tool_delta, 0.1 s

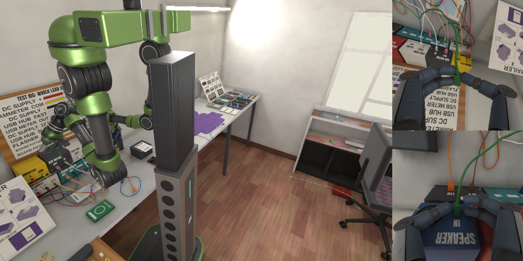R -569 816 1258, -9 99 5, -43 0 -90, 19, tips 0 -19 130, 12 18 130, -12 18 130. L -676 600 821, -43 88 23, -39 5 -92, 6, tips 0 12 127, 12 -11 129, -12 -11 130. Base. Camera 1757, 1 50 86, 100 -2 0

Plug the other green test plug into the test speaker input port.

R523502474500500500501t500500500i500500500m500500500 L500500500500500500494t500496498i500503499m500503499 B500500500
